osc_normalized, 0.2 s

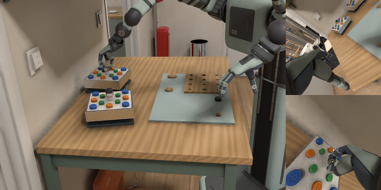R 616 -324 104, -1 -1 -100, 62 -79 0, 20, tips 7 24 104, 21 56 105, 6 58 105, -9 36 47. L 415 339 182, 1 0 -100, -90 44 -1, 81, tips 13 10 103, 18 -89 104, 3 -89 105, -11 -90 102. Base. Camera 1006 1014 563, -35 -84 -40, -91 41 -5

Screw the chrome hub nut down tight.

[-0.004, -0.005, 0.000, 0.002, 0.001, -0.005, 0.88, 0.006, -0.007, 0.006, 0.000, 0.000, 0.000, 0.000, 0.000, 0.000, -0.002, 0.008, -0.001, -0.003, -0.004, 0.002, 0.000, 0.000, 0.000, -1.00, 0.000, 0.000, 0.000, 0.000, 0.000, 0.000, 0.000, 0.000, 0.000, 0.000, 0.000, 0.000, 0.000, 0.000, 0.000]
